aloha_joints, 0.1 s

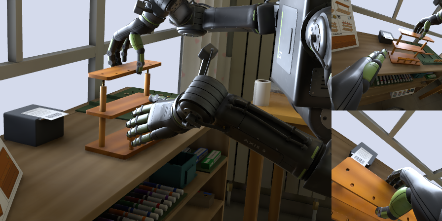R joints 79 37 -69 116 50 -113 91, 481 -162 207, -1 -1 -100, 89 -46 0, 61, tips 15 8 125, 21 83 125, 4 84 125, -12 84 122, -28 80 109. L joints -5 52 11 122 103 -72 21, 336 203 157, -34 -75 -57, -93 37 7, 30, tips 56 -104 74, 27 -144 97, 4 -154 102, -18 -145 98, -40 -123 85. Torso joints 383. Base. Camera 372 1247 469, 0 -97 -26, -100 -1 6
[-0.092, 0.901, 0.190, 2.123, 1.798, -1.249, 0.364, 0.31, 0.056, -0.104, 0.074, 0.027, -0.144, 0.097, 0.004, -0.154, 0.102, -0.018, -0.145, 0.098, -0.040, -0.123, 0.085, 1.382, 0.646, -1.203, 2.031, 0.867, -1.973, 1.591, 0.63, 0.015, 0.008, 0.125, 0.021, 0.083, 0.125, 0.004, 0.084, 0.125, -0.012, 0.084, 0.122, -0.028, 0.080, 0.109, 0.383, 0.000, 0.000, 0.000]

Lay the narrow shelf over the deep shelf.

[-0.093, 0.900, 0.190, 2.122, 1.798, -1.249, 0.363, 0.31, 0.056, -0.104, 0.075, 0.027, -0.144, 0.097, 0.004, -0.154, 0.102, -0.018, -0.145, 0.097, -0.040, -0.124, 0.084, 1.388, 0.649, -1.222, 2.030, 0.870, -1.957, 1.603, 0.48, 0.014, 0.029, 0.123, 0.021, 0.072, 0.125, 0.004, 0.077, 0.124, -0.013, 0.080, 0.121, -0.028, 0.080, 0.109, 0.384, 0.000, 0.000, 0.000]
